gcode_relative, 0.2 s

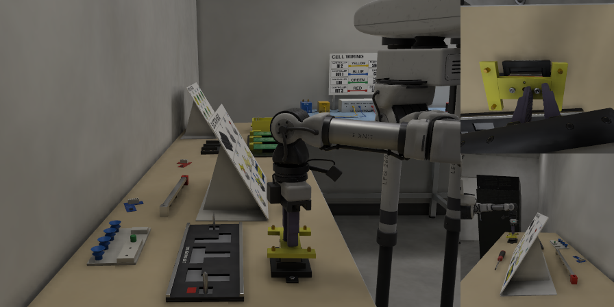R 600 84 73, 0 1 -100, 26 97 1, 17. Base. Camera 1064 829 436, -40 -89 -21, -91 42 -2

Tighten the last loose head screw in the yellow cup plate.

G91 G1 X-0.2 Y0.1 Z0.9 A-0.1 B-0.5 C23.5 S17.4
